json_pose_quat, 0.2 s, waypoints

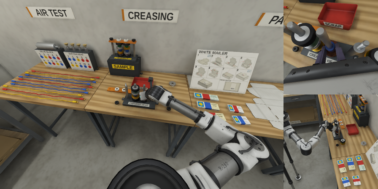R 770 64 931, 63 33 -70, 45 -89 -1, 29. Base. Head 8 45. Camera 251 11 1455, 70 10 -71, 14 -99 0
{"arm": {"position": [0.770, 0.064, 0.931], "rotation": [0.093, -0.897, -0.215, -0.374], "gripper": 0.029}, "base": [0.000, 0.000, 0.000], "head": [0.138, 0.785]}

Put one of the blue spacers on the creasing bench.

{"arm": {"position": [0.770, 0.064, 0.959], "gripper": 0.000}}
